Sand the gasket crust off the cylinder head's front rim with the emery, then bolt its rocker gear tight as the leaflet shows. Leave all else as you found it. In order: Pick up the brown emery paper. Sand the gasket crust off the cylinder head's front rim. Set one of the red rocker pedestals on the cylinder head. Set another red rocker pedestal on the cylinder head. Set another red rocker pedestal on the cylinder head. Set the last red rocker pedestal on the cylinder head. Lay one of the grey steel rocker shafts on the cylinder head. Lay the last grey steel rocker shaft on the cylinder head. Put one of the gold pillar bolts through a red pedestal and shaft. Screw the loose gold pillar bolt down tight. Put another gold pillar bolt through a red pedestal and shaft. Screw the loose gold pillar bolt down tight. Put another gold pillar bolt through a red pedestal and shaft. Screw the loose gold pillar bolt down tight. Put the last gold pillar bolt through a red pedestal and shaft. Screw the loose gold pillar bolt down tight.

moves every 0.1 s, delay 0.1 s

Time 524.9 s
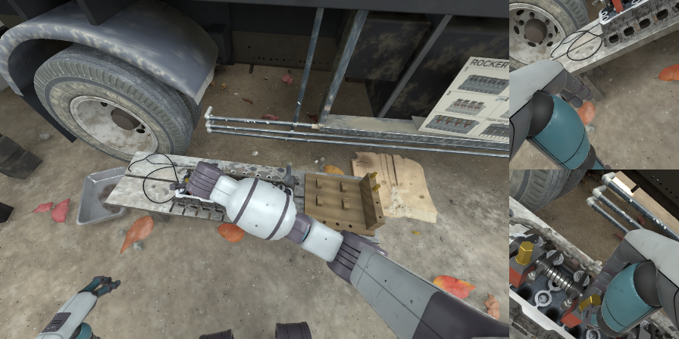C554 R461666351499600500502500600002t522541653i524573654m508554584e564635276 L390671251500600501508501400119t521513652i530370654m506370654e390579116 E494555

hold
hold
Rm500501498
hold
hold
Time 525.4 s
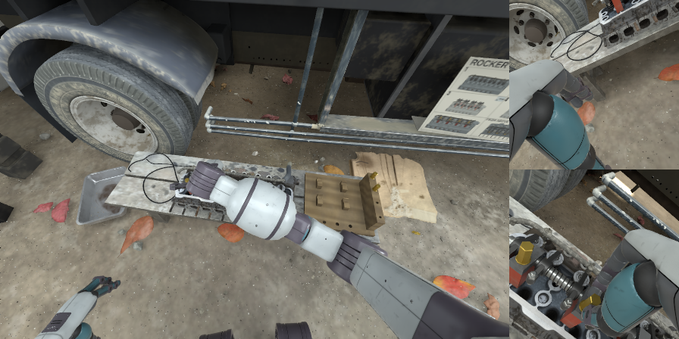C554 R461666351499600500502500600002t522541653i524573654m509555579e564635276 L390671251500600501508501400119t521513652i530370654m506370654e390579116 E494555

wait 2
R500500500500502500500
R500500500500506500500
R500500500500509500500
R500500500500510500500
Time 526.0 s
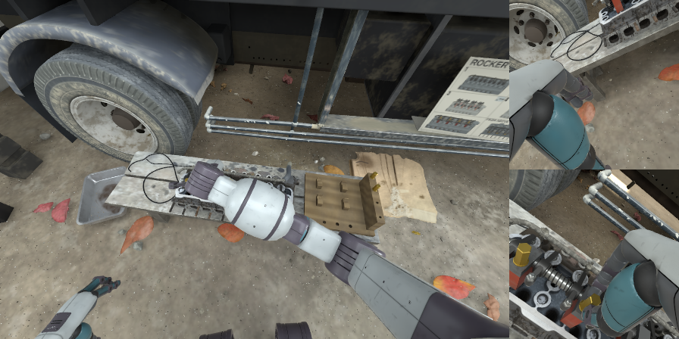C554 R461666351499600500507500600002t521541653i525573654m509555579e563635275 L390671251500600501508501400119t521513652i530370654m506370654e390579116 E494555

R500500499500510500500
R500500499501510499500
R500500500500510499500
R500500500500510499500
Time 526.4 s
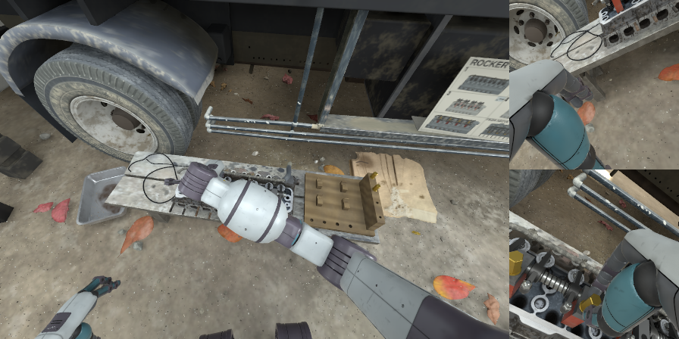C554 R461666350499600500522500598002t520542653i525573654m509555579e557637273 L390671251500600501508501400119t521513652i530370654m506370654e390579116 E494555

R500500500500510500500
R500500500500496500500
hold
Rt505509498i501491498
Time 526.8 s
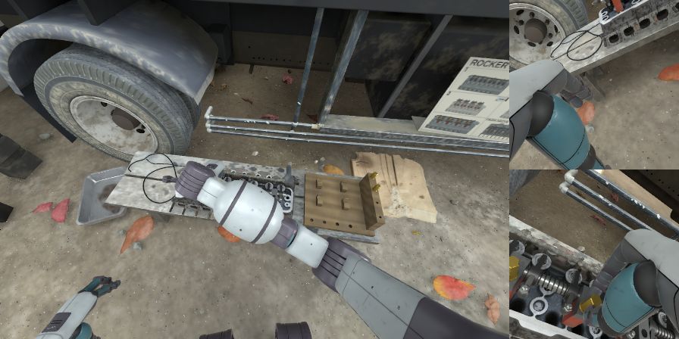C554 R461666351499600500524500597002t520541653i525572654m509555579e554638272 L390671251500600501508501400119t521513652i530370654m506370654e390579116 E494555

hold
hold
Rt502505499i501496499
Rt500501500i500500499
Rt500499500i500501500
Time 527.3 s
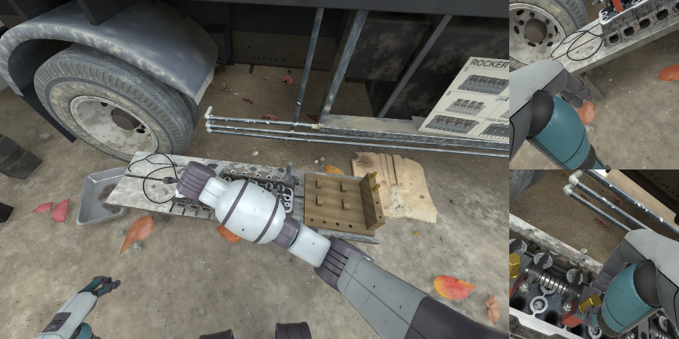C554 R461666351499600500524500597003t520541653i525573655m509555579e556637272 L390671251500600501508501400119t521513652i530370654m506370654e390579116 E494555

hold
Rt500499500i500501500
Rt501499500
Rt500497499i499502499
Rt500498500
hold
Ri500502500m500499505
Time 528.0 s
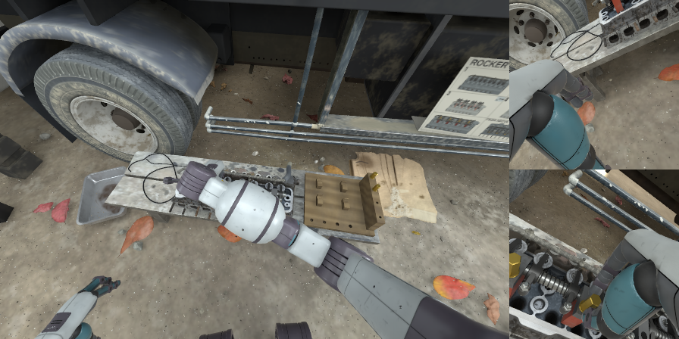C554 R461666351499600500524500597007t520538653i524576654m509555579e555637272 L390671251500600501508501400119t521513652i530370654m506370654e390579116 E494555

Rt501500500i500502501
Ri500502501m500499510
Ri499502501
Rm500501505
